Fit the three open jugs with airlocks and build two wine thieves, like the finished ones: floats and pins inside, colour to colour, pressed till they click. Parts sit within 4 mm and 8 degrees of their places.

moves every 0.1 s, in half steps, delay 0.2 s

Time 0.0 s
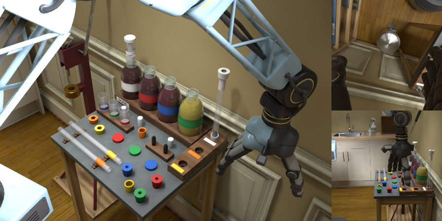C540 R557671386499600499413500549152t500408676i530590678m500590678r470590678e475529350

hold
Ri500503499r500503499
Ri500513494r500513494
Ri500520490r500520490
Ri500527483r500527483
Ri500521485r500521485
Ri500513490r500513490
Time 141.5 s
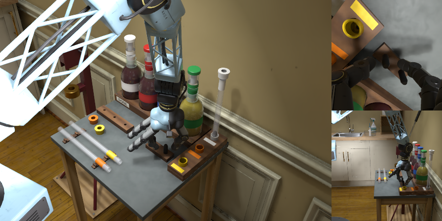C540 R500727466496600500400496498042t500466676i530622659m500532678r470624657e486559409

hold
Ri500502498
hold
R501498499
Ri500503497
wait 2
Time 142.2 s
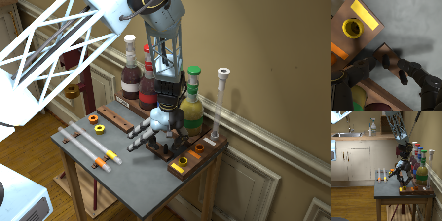C540 R500727466497600500400497498042t500466676i530623659m500532678r470624657e486558409

Rt500503500i500502498m500497500
R497502500t500506500m500494500
Rt500510500m500491500
Rt500511500m500489500
Rt500511500m500489500
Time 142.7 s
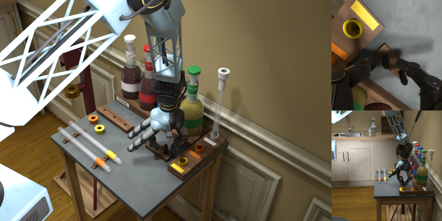C540 R500727466497600500400497498031t500471676i530622660m500526678r470624657e486559409

Rt500501500m500499500
Rt500504499i500501499m500494498r500497503
Rt500502500i500503497m500498500r500501500
Rt500504500m500497500
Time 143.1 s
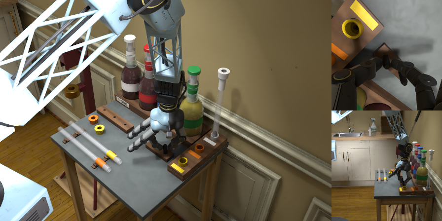C540 R500727466497600500400497498016t500479676i530621660m500518677r470624657e486559409

Rt500500501m500500501r500501499
Rt500502499i500502498m500495498r500498501
Rt500505498i500497502m500490496r500494505
Ri500494505m500491496r500491507
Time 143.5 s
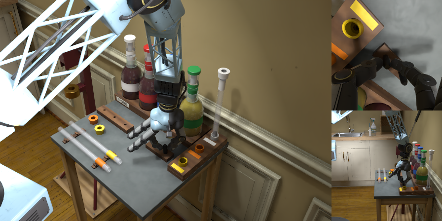C540 R500727466497600500400497498013t500480676i530620661m500517678r470623659e486559409

R500496500t500506498i500493505m500491497r500493505
R500482500i500495503r500495503
R501464499i500496503r500499501
R507450493t500506498i500493504
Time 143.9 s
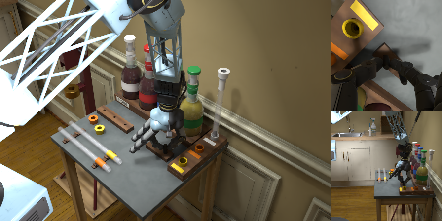C540 R500726466497600500400497498011t500481676i530611668m500516677r470607671e485558408

R517446483
R538448461i500496502r500501499
R556456440i500495503
R560470436i500494503
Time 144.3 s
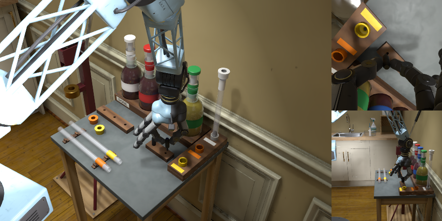C540 R504716462497600500400497498011t500481676i530604672m500516677r470608670e484551400

R552486447
R532504467
R517514483i500497501
R506512494
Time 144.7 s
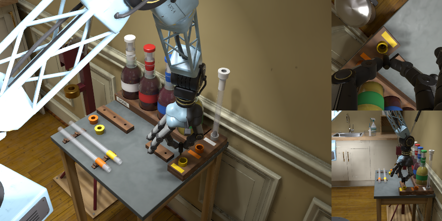C540 R514712451496600500400496498011t500481676i530598675m500516677r470603673e488549390

Ri500497501
hold
hold
hold
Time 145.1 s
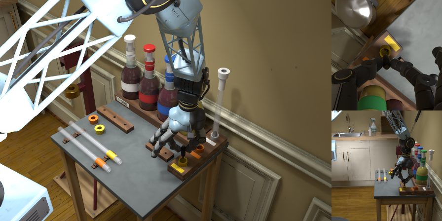C540 R515713451496600500400496498011t500481676i530595676m500516677r470603673e489550390

R499504499
R500510497
R500512497
R500512500
R500512500
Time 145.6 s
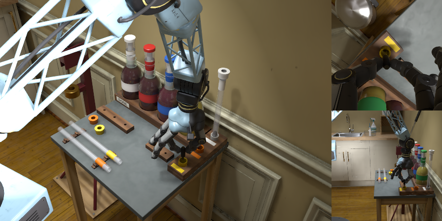C540 R515715450496600500400496498011t500481676i530594676m500516677r470603673e489551390

R500512500
R500512500
R500510500
R500510500
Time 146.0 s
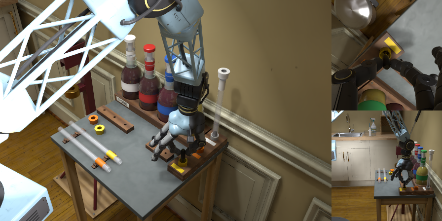C540 R515718450496600500400496498011t500481676i530594676m500516677r470603673e490552391

R500512500
R499512501
R499512501
R500512500
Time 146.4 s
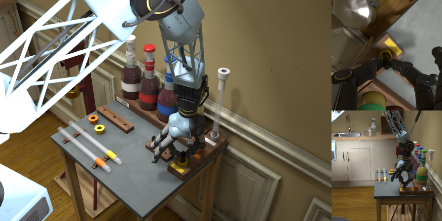C540 R515720450496600500400496498011t500481676i530594676m500516677r470603673e491554392

R500512500
R500510500
R500510500
R501510499
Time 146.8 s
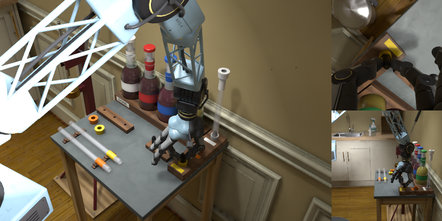C540 R514723451496600500400496498011t500481676i530594676m500516677r470603673e492555393

hold
hold
hold
R499498499t500503499m500495499r500503498
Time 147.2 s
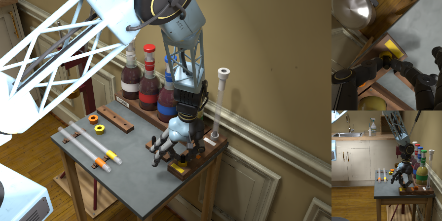C540 R515724450496600500400496498011t500481676i530594676m500516677r470603673e492556394

Rt500501500m500499500r500501500
R500498500t500499500m500501500
hold
Rt500499500r500499500
R500496500t500498500m500501500r500501500
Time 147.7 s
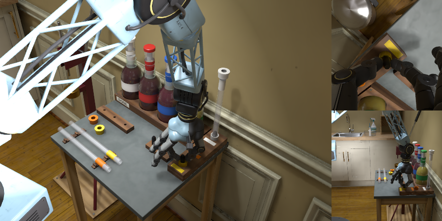C540 R515724450496600500400496498014t500480676i530594676m500517678r470603673e492556394

R500480500t500495500i500504498m500505500r500503498
R497464503t500492500i500516492m500508500r500512492
R486454511t500494500i500520489r500513491
R471458527i500518488r500513491
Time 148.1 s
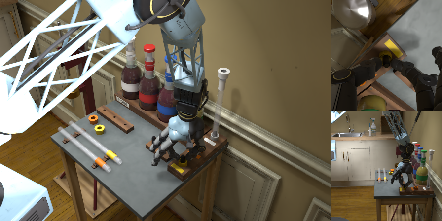C540 R515721450496600500400496498020t500477676i530597675m500520678r470605672e491554392

R445470556i500513490r500510492
R424482577i500510492m500501500r500507494
R412496587i500507494
R413508586r500504496
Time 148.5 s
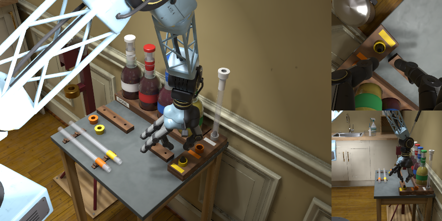C540 R507714458496600500400496498030t500472676i530619662m500525678r470620661e484549398

R430522571
R451532550i500501499r500503497
R475542526r500505496
R492546509
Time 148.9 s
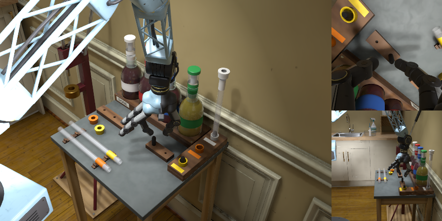C540 R491716474497600499400497498031t500472676i530624657m500526678r470621660e478552412

R500546500r500502498
R500538500
R499522499
R500508500
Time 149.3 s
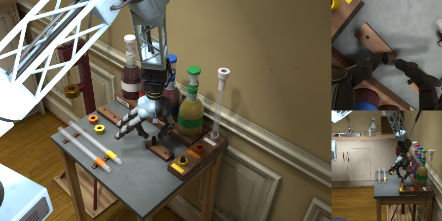C540 R489725477497600500400497498031t500472676i530624657m500526678r470625657e480558417

hold
hold
R501498499t500504500m500497500
R503498497t500507500m500493500
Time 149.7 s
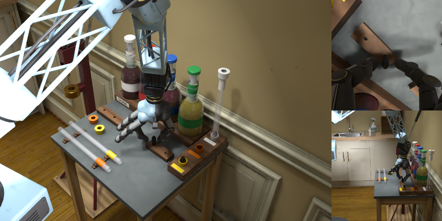C540 R489727477497600500400497498031t500472676i530624657m500526678r470625657e480559417

Rt500510500m500490500
Rt500505500m500490500
Rt500505500m500495500
Rt500501500m500499500
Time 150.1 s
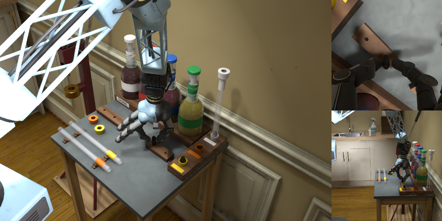C540 R489727476497600500400497498014t500480676i530624657m500517678r470625657e480559417

Rt500504498i500498502m500496498r500498502
Rt500507497i500494505m500491496r500493506
Ri500493506m500490496r500493506
R500496500t500507498i500492506m500490496r500492506
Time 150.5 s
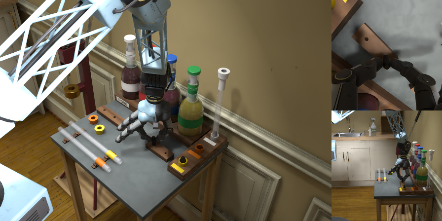C540 R489727476497600500400497498011t500481676i530622659m500516678r470622659e480559417

R500480500i500492506r500492506
R503462500i500492506r500492506
R517450497t500506498i500492505r500492505
R534448491i500492505r500492505
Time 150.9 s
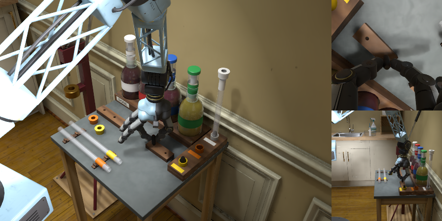C540 R489723476497600500400497498011t500482676i530612666m500516678r470612667e479556415

R572450484i500492505r500492505
R603456475i500492505r500492505
R626466472500500500500i500491504r500494503
R627474470
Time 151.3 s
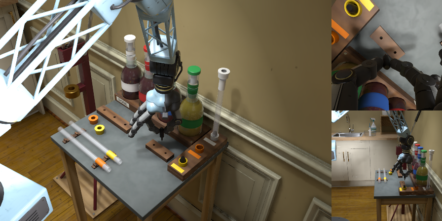C540 R503713473497600500400497498011t500482676i530603673m500516678r470603673e483553405

R613486473i500495502
R596500476r500497501
R562516485
R531526494r500496501
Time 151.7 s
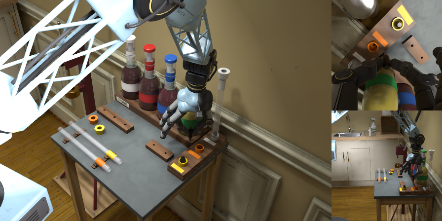C540 R526710468496600500400496498011t500482676i530595676m500516678r470598675e492558395

R508518500
hold
hold
hold
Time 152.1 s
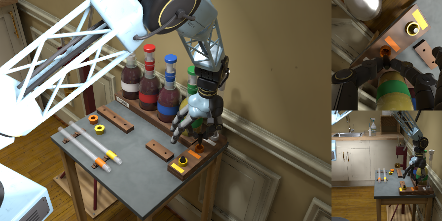C540 R530713467496600500400496498011t500482676i530595676m500516678r470594676e495561395

R500502500
R499506499
R499508499
R499510499
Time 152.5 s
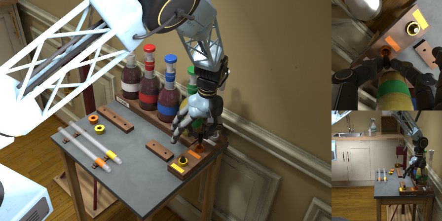C540 R530714467497600500400497498011t500482676i530595676m500516678r470594676e495561395

R501512499
R501512499
R500512500
R500512500
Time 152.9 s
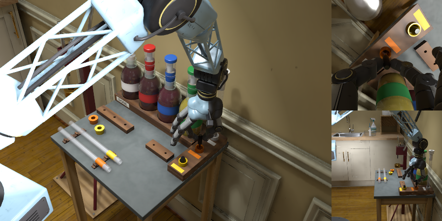C540 R530716467497600500400497498011t500482676i530595676m500516678r470594676e495562396

R500512500
R500512500
R499512499
R499512499
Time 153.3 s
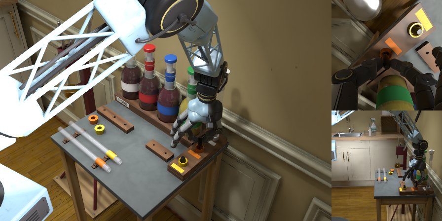C540 R530719467497600500400497498011t500482676i530595676m500516678r470594676e496564397

R500510500
R501510501
R500512500
R500512500
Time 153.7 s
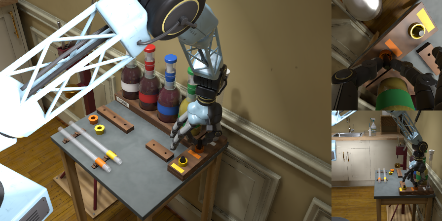C540 R530721466497600500400497498011t500482676i530595676m500516678r470594676e497566398

R499512501
R499510501
hold
hold
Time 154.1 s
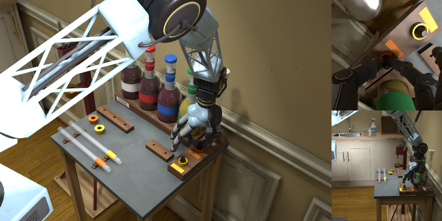C540 R530724467497600500400497498011t500482676i530595676m500516678r470594676e497567398

hold
Rt500503499m500495498
Rt500499500m500500501
R500498500m500501500
Rt500499500
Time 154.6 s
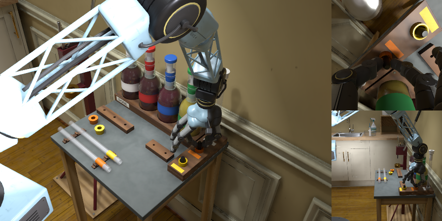C540 R530724467497600500400497498012t500481676i530595676m500517678r470594676e497567399

Rt500499500m500501499
R500496500t500498500i500502499m500501500r500502499
R500480500t500495500i500505497m500505500r500506498
R496462499t500492500i500517491m500508500r500517491
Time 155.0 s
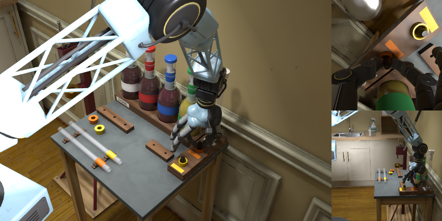C540 R530723467497600500400497498015t500479676i530595676m500518678r470594676e497567398

R479452499503496500500i500520488r500520489
R458454500506492500500i500516490r500518488
R422466502508486500500i500512491r500513490
R394478503511482500500i500509493r500509493
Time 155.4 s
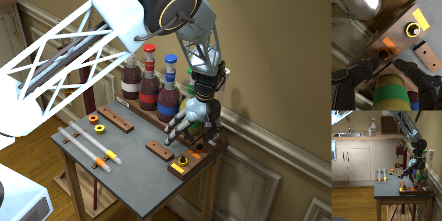C540 R526715467497600502400497495030t500472676i530614665m500526678r470615665e494560395

R377490503516478501500i500507495r500506495
R377498503517474503500i500504497
R380506500518472504500
R380508503520470505500
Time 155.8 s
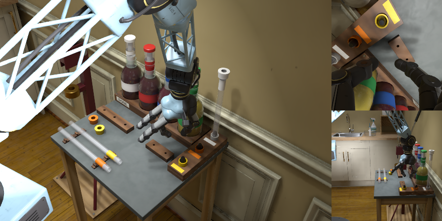C540 R503712468496599511402498480031t500472676i530624657m500526678r470624658e487550393

R381510501518470507500
R383512503520470508500
R383516503518470510500
R383518503518468510500
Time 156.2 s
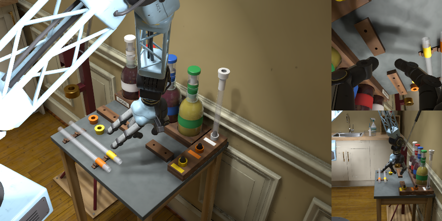C540 R478714468489597523409499460031t500472676i530624657m500526678r470624657e486548392

R383520503517470511500
R381522504517470511500
R381524504514472511500
R383524506514474511500
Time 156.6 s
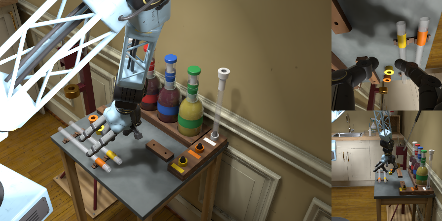C540 R453718469477592531419500441031t500472676i530624657m500526678r470624657e488552396

R390528504511480511500
R404530504509484508500
R432532501504488504500e484528560
R462528502503494503500e491526541
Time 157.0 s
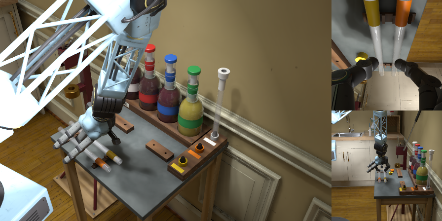C540 R430723470466588534429500429031t500472676i530624657m500526678r470624657e485558409

R484518499e500518520
Re503508506
hold
hold
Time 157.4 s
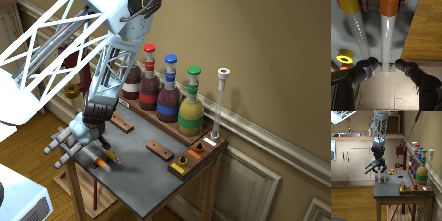C540 R425727470464587534431500427031t500472676i530624657m500526678r470624657e484561414

R500506500500498500500
R500514500
R501526499
R500532500
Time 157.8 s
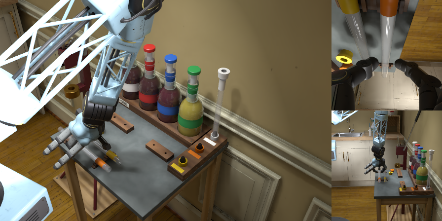C540 R425729470464587534432500427031t500472676i530624657m500526678r470624657e484562415

R500532500
R500526500
hold
R500504500
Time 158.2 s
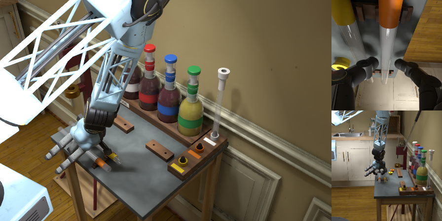C540 R425735470463587534432500427031t500472676i530624657m500526678r470624657e485568419

hold
hold
hold
R501502501t500503500m500497500
Rt500506500m500493500
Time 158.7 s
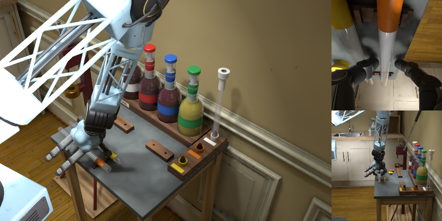C540 R425735470464587534432500427030t500472676i530624657m500526678r470624657e484568420

Rt500504500m500490500
Rt500504500m500495500
Rt500504500m500495500
R500496500t500512496i500498502m500483493r500497502
